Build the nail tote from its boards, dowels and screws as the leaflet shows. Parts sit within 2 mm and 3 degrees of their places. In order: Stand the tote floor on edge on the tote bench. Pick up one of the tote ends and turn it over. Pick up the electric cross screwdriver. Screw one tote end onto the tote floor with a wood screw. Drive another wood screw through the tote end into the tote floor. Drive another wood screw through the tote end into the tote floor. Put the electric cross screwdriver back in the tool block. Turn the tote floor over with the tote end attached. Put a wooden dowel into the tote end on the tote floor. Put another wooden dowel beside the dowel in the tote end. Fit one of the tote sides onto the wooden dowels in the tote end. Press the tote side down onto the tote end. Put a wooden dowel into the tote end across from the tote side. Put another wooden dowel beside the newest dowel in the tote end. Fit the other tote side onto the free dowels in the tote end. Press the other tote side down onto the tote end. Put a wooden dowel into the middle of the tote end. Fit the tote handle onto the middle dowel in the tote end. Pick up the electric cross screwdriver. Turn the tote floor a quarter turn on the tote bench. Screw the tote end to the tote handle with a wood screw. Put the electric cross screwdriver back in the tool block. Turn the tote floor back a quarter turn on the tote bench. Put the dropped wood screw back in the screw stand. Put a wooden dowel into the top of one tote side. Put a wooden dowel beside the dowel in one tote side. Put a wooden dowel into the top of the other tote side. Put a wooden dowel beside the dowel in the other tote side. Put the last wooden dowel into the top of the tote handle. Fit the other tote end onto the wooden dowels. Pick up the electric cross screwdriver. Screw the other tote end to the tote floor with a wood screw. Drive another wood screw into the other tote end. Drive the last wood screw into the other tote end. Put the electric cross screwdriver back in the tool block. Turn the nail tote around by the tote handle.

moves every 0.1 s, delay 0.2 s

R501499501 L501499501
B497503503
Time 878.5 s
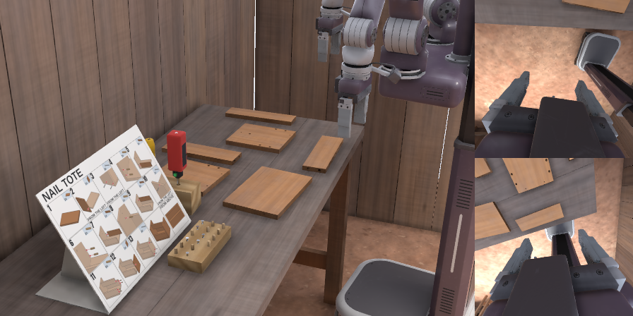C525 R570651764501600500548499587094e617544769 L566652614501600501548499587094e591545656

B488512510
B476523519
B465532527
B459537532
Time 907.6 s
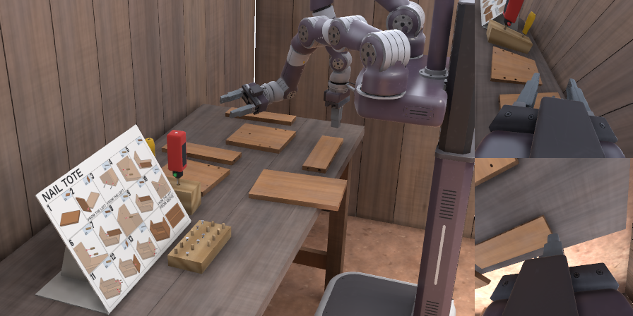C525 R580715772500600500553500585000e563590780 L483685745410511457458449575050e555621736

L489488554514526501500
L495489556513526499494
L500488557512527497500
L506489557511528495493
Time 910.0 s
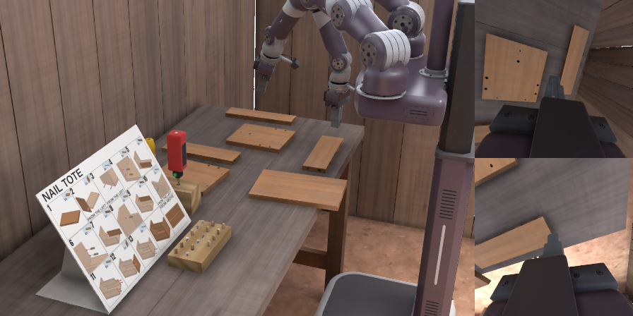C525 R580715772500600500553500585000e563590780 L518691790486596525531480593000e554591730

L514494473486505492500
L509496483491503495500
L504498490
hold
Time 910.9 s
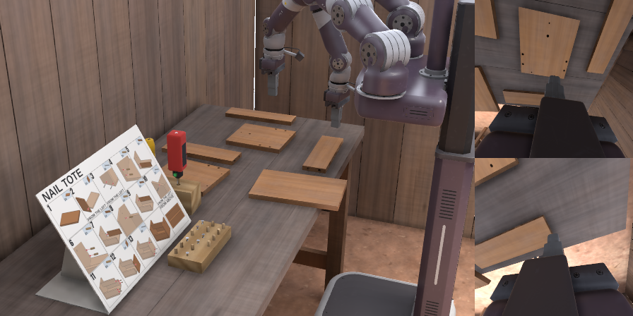C525 R580715772500600500553500585000e563590780 L525689777500600500540500592000e554589729

hold
hold
hold
B497500500
B486500500
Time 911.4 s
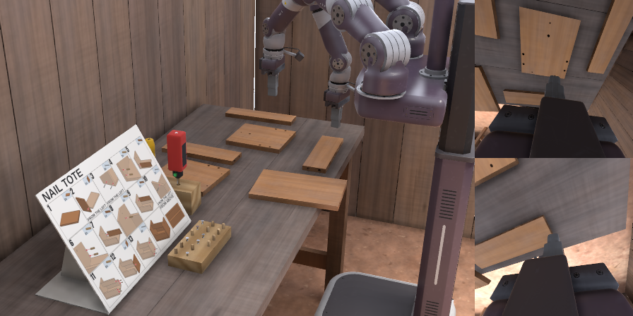C525 R580715772500600500553500585000e563590780 L525689777500600500540500592000e554589729

L501499498 B471500500
B457500500
B447500500
B443500501
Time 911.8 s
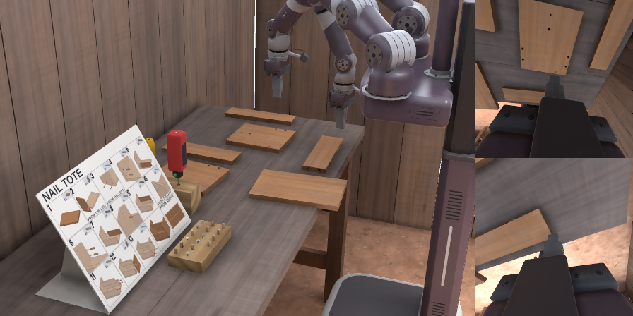C525 R590715769500600500553500585000e573590776 L534689773501600500540500592000e564588725

B446500501
B455500500
B468501500
B484500500
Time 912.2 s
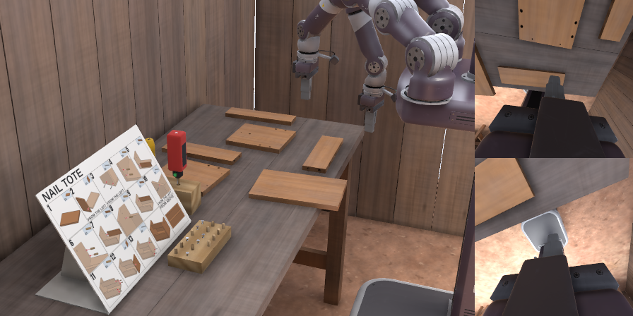C525 R612715761499600500553500585000e593590768 L556688765500600500540500592000e585589718

B497493500
B501480499
B501464499
B500453499
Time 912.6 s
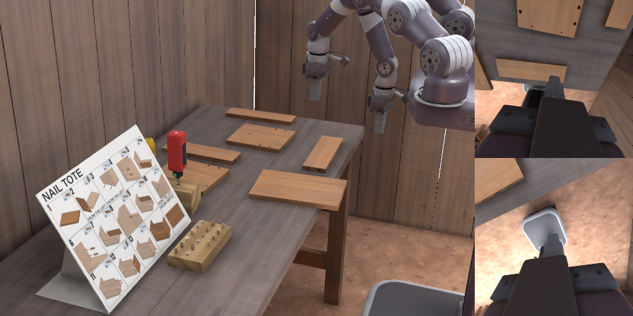C525 R615715762500600501553499585000e598590770 L560689765500600501540499592000e589589719

B500448499
B499450499
B499459499
B500474499
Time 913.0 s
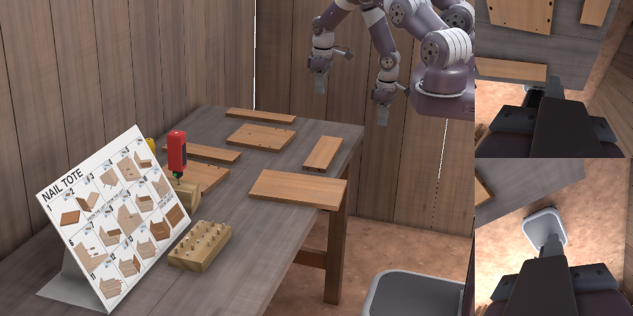C525 R624715782500600500554500584000e606590789 L568689787500600500540500592000e597589739

hold
hold
hold
hold
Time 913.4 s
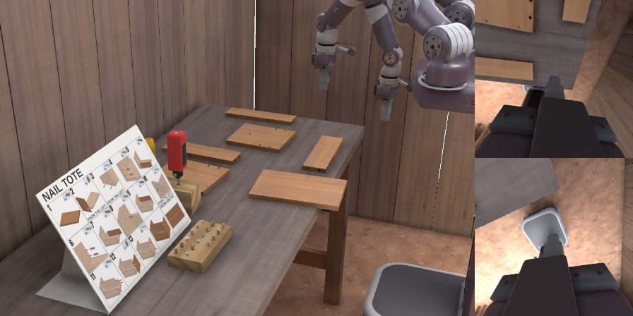C525 R626715788500600500554500584000e608590794 L570689792500600500540500592000e599588745

hold
hold
hold
hold
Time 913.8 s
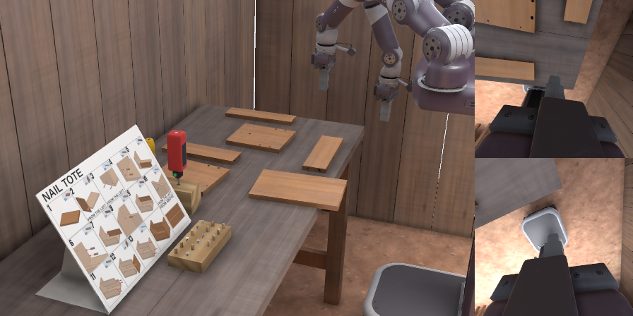C525 R626715788500600500554500584000e608590795 L570689793500600500540500592000e599589745

L502502491500503500500
L504505482499507499510
L506510468498512499507
L507513455498517499500
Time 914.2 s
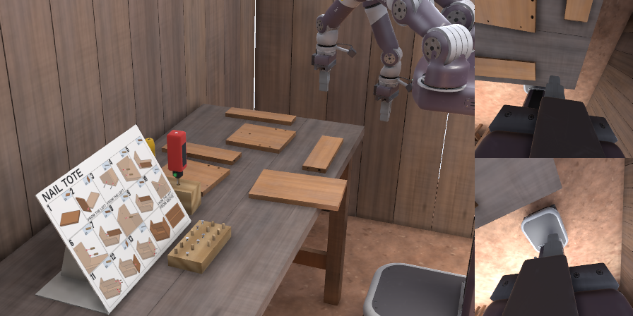C525 R626715788500600500554500584000e608590795 L571690789501600499545500590010e599588744

L507514444498521499506
L506513439499523498510
L505510438500523499500
L504507438501522500504
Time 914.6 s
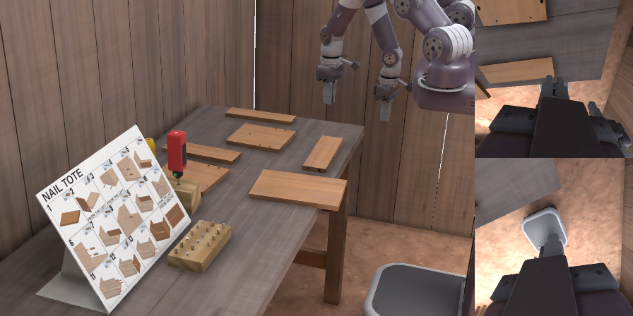C525 R626715788500600500554500584000e608590795 L574696768502600497568500573014e596581737

L502505438501521501500
L500503438502520502504
L498501438502519504500
L496499439502518505505
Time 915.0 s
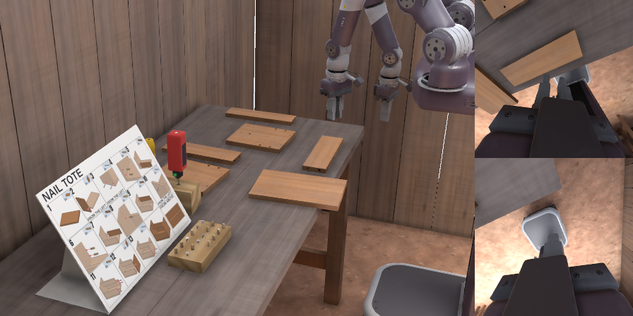C525 R626715788500600500554500584000e608590795 L575699742501600500587499549022e592575726

L495498448501514506500
L494498458501510506500
L493498463500509506504
L490497457499509507500
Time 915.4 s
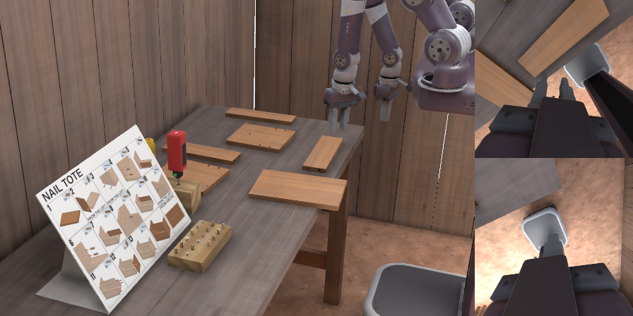C525 R625715788500600500554500584000e608590795 L575699721494600504595504530027e588572712

L487496446499510510505
L487497438499510512500
L492500436500509511506
L495503439503508511500
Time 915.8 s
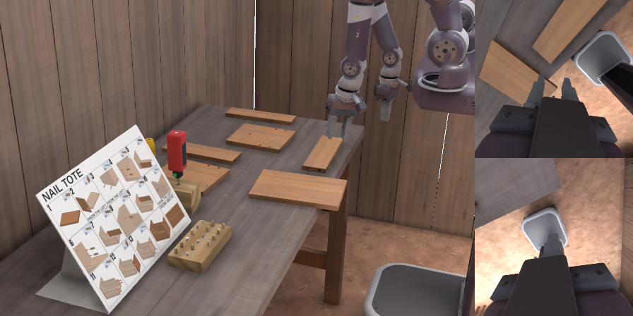C525 R626715788500600500554500584000e608590795 L571698701483598506597516516036e590572694

L499506444507508512506
L501509452510508515500
L501511460512508518500
L501512471513508521500
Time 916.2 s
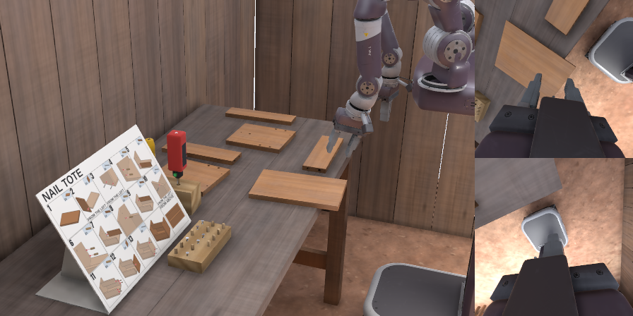C525 R625715788500600500554500584000e608590795 L570700679467592520595532506048e588577666

L501513482513508524500
L503513491512507525500
L505512496510505526503
L508513498509503527500
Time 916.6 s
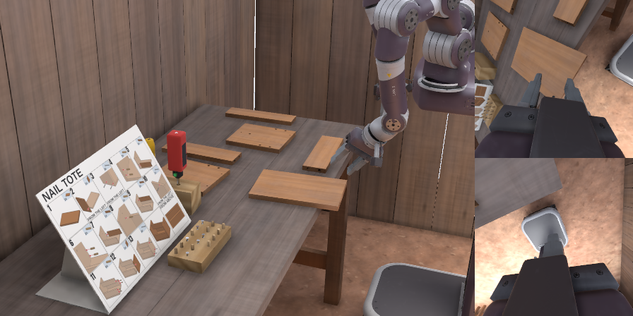C525 R625715788500600500554500584000e608590795 L570705671443572541580560505048e595596638

L510514498507501527500
L512515497505499527500
L513517496502496527500
Re499500500 L516521494498494527500e559559528
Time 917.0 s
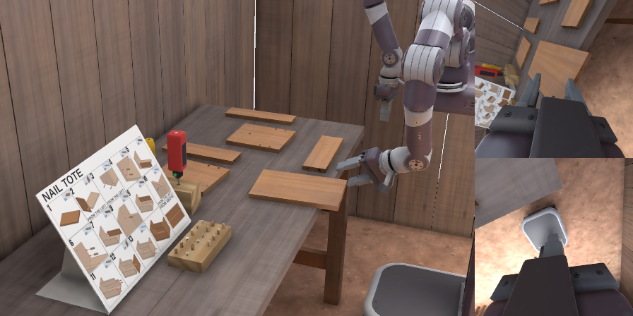C525 R626715788500600500554500584000e608590795 L574711670422540548550586511051e612622624

L518523491494492525500
L518524491491490523500
L513525491490489520500
L505521492491491513500
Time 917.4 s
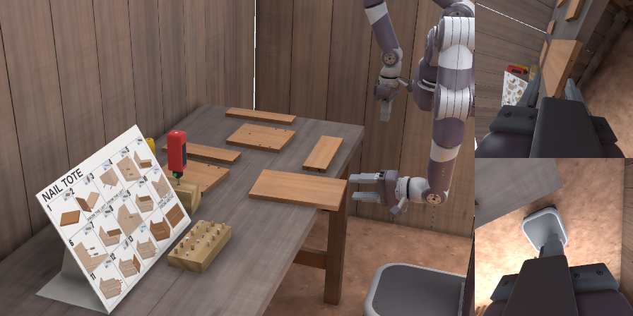C525 R626715788500600500554500584000e608590795 L580720667408510537514599509051e633646633

L500514496494495507500
L498506498496498503500
hold
hold
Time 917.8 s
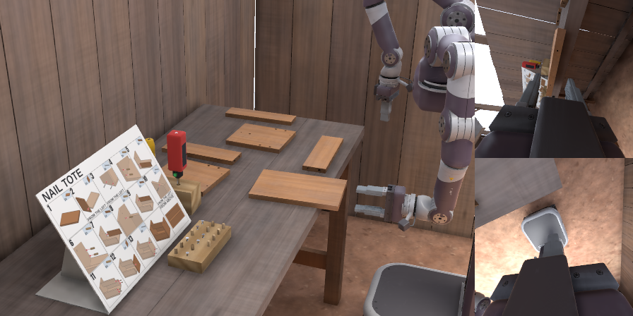C525 R626715788500600500554500584000e608590795 L581726665404499529500600500051e637658637

L500500500500499499500
hold
L498499501
L493498506501500500500
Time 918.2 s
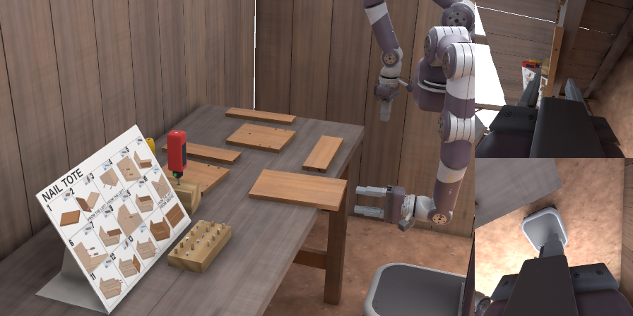C525 R626715788500600500554500584000e608590795 L581726665404500528500600500051e637658638

L486497511
L477497513
L470497513500500500500
L469498512
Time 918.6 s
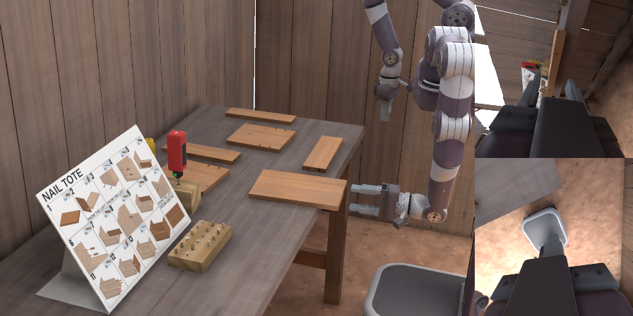C525 R626715788500600500554500584000e608590795 L575725668404500528500600501051e629658639

L472498510501500501500
L481498507
L489499505
L496499502
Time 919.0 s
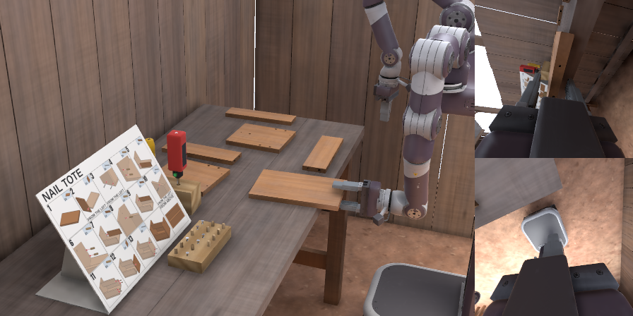C525 R625715788500600500554500584000e608590795 L564725672404500529500600502051e614658645

hold
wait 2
L500499500
hold
L501499501
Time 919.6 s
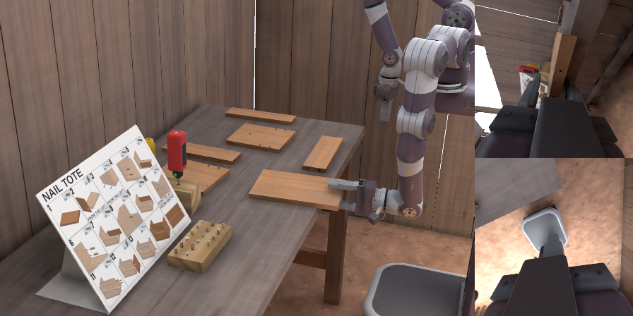C525 R626715788500600500554500584000e608590795 L563725672404500528500600502051e612658646

hold
hold
L501499500500500500460
L500499500500500500460
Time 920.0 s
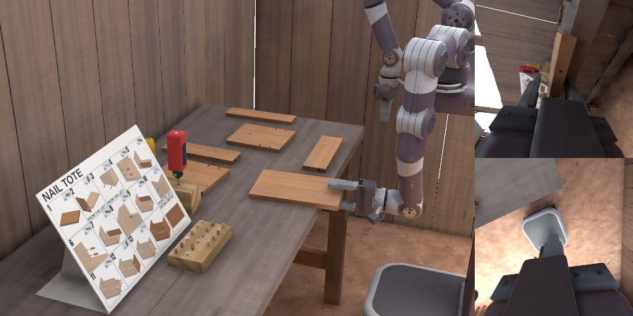C525 R626715788500600500554500584000e608590795 L563725672404500528500600502051e612658646

L500499501500500500460
L501499501500500500480
hold
hold
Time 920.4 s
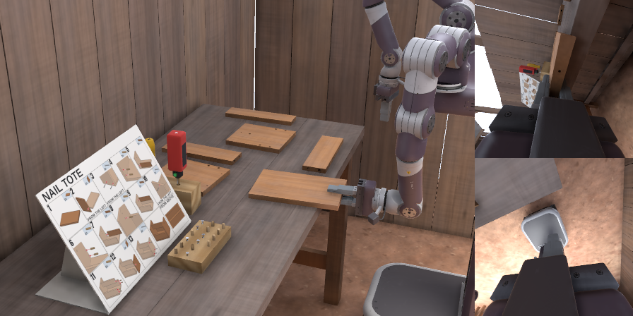C525 R625715788500600500554500584000e608590795 L563725672404500528500600502020e612658646

hold
hold
hold
L501498501
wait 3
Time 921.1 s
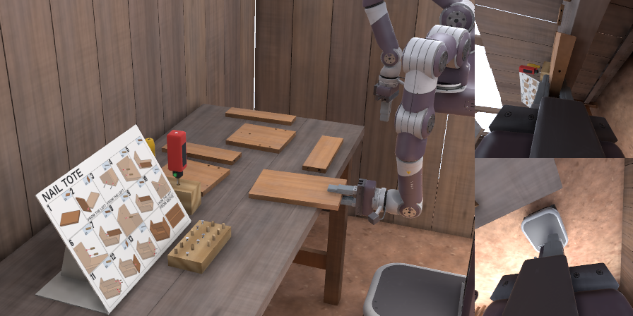C525 R625715788500600500554500584000e608590795 L563725673404500528501600502020e612658646

hold
Le504499505
Re500500501 Le508498509
L501496500
L501493501
L501483500
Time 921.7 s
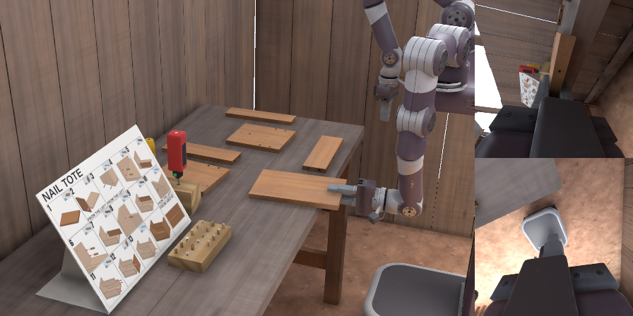C525 R625715788500600500554500584000e608590795 L563725673404500528501600502020e614657648

L501470500
L497459497499502502500
L488452495496504502500
L478451495493506500500
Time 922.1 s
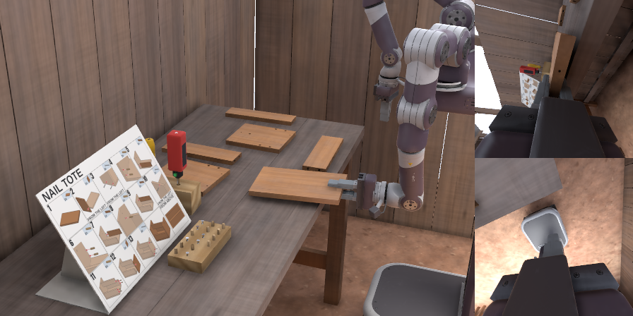C525 R625715788500600500554500584000e608590795 L563717672404503528503600501020e612645646

L469455498490508497500
L466460502486509493500
L468466507482508491500
L473470512480507489500
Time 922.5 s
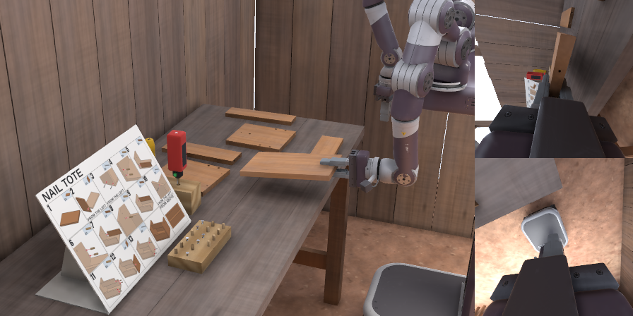C525 R625715788500600500554500584000e608590795 L553700671408515536511599487020e603619648

L478474514478506489500
L481474513477504489500
L481472511477503492500
L480467510477501493500
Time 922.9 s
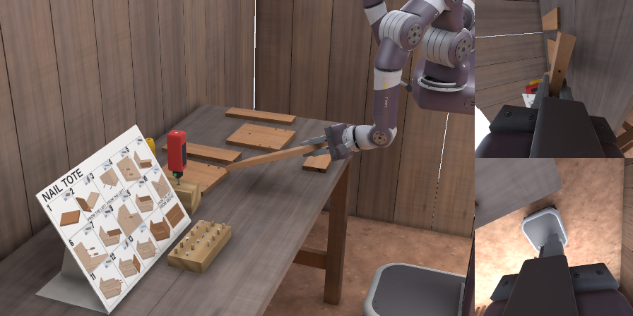C525 R625715788500600500554500584000e608590795 L542690675418545535528585456020e599593662

L477462509478498493500
L476458512482495492500
L477458518488493490500
L482463526496492487500
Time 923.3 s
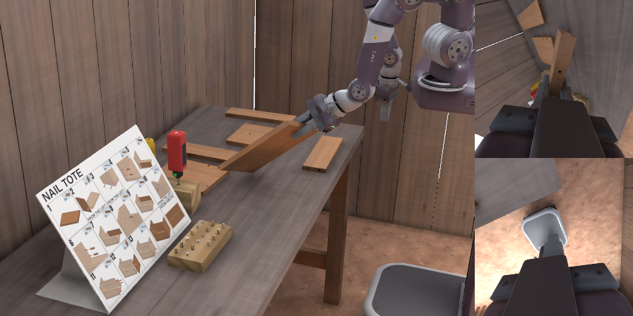C525 R625715788500600500554500584000e608590795 L533678679427567515541560431020e606574677

L492472535504492484500e504487516
L501481538508491481500e498493513
L508486536508490479500
L513489531507489478500
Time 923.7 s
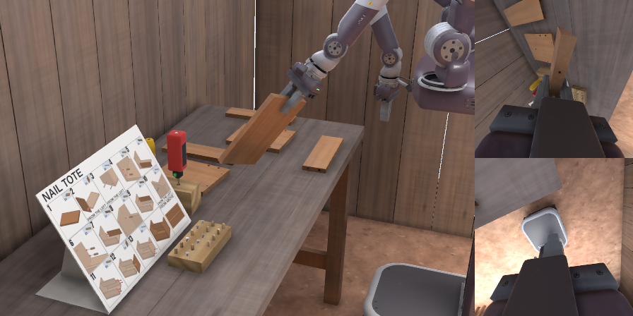C525 R625715788500600500554500584000e608590795 L527665690445583504561544434020e609568684

L515488523504488478500
L515488516502486478500
L514488511500486480500
L512490507499487483500
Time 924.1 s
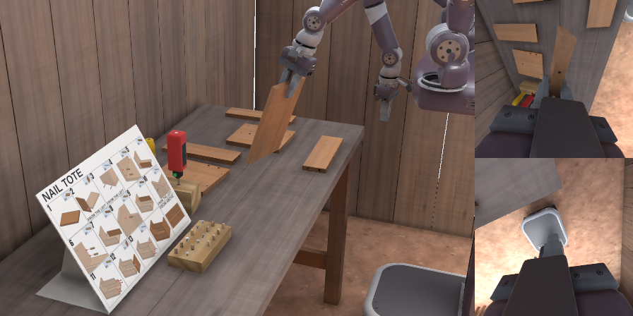C525 R625715788500600500554500584000e608590795 L532660702476597504583522449020e602565689

L509492503498491489500
L505495500499494494500
L503497499
L501497499500499500500
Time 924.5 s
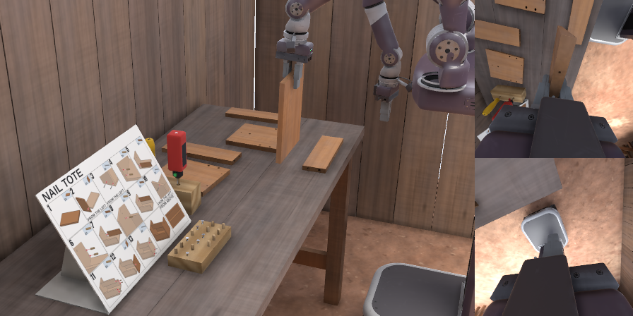C525 R625715788500600500554500584000e608590795 L536657706498600500593502462020e597566691

L501498499e492490502
Le491490502
Le495497501
hold
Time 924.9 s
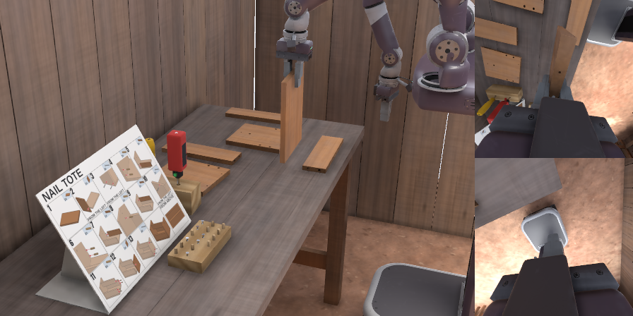C525 R626715788500600500554500584000e608590795 L537656705499600500593501464020e597566691

B500503500
B500515500
B500531500
B500545501
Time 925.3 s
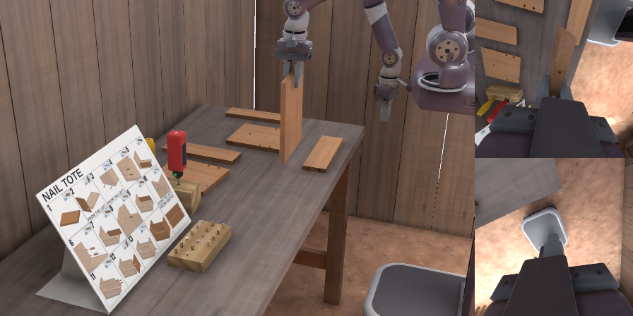C525 R625715787500600500554500584000e607590793 L536656705499600500593501464020e596565689

B500552501
B500551501
L502498501500500500500 B500543500
B500527500
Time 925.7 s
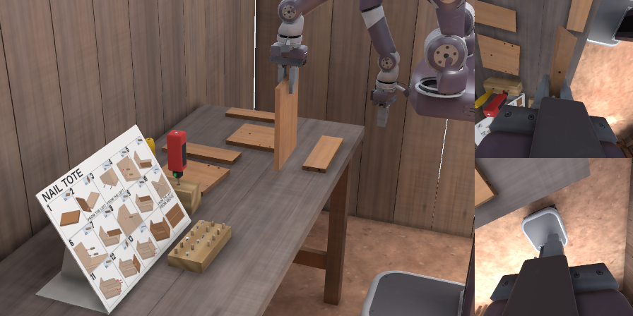C525 R618715769500600500554500584000e600590774 L529657686499600500593501464020e589565670

L504496506499500500500 B502511500
B511500500
B526498500
B539499500
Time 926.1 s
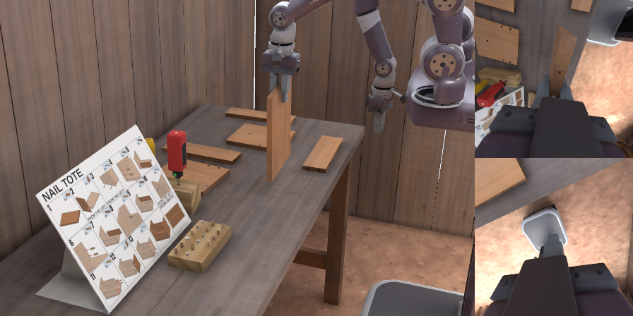C525 R614715760500600500554500584000e596590769 L526657677499600500593500464020e585565665

B544500500
B540501500
B527501500
hold
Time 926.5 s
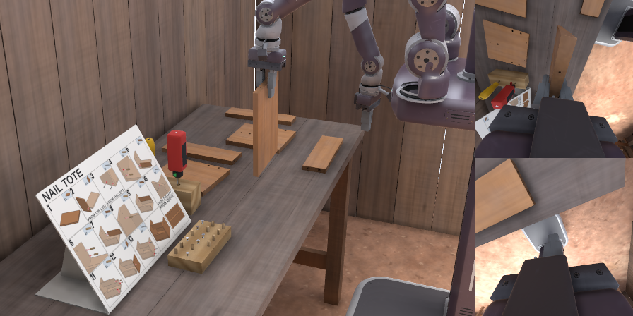C525 R599715766500600500554500584000e581590774 L510657684500600499593500464020e569566670

hold
hold
hold
L495501502500500499500
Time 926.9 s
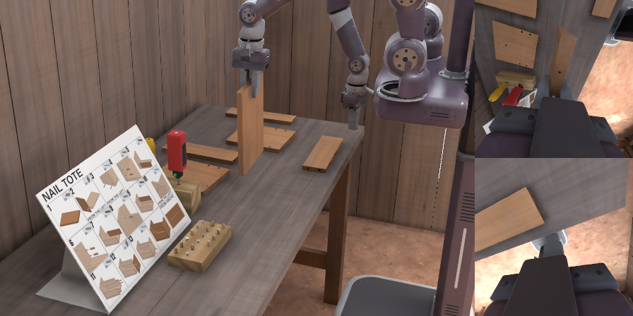C525 R596715768500600500554500584000e578590775 L508656685499600500593501464020e568565671

hold
hold
hold
hold
